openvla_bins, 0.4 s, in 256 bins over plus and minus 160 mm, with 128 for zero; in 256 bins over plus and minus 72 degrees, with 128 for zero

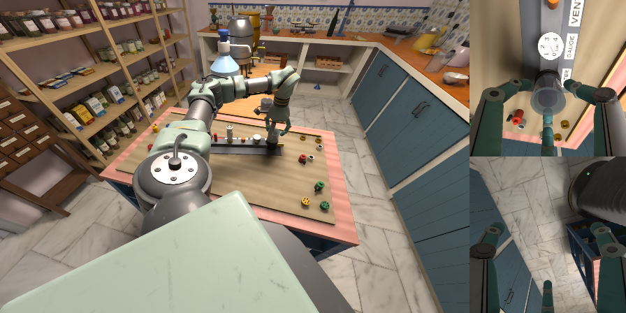R 510 374 68, 0 67 74, -48 -65 59, 142, tips 0 -82 147, 71 41 147, -71 41 147. L 181 -107 725, 1 67 74, -50 -64 58, 60, tips 0 38 147, 33 -19 147, -33 -19 147. Base. Head 61 48. Camera 570, 0 -67 -74

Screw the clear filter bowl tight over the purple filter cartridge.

128 128 128 128 128 128 255 128 128 128 128 128 128 128 128 128 128 128 128 128 73 67 87 128 123 128 124 130 128 131 130 128 128 128 128 128 128
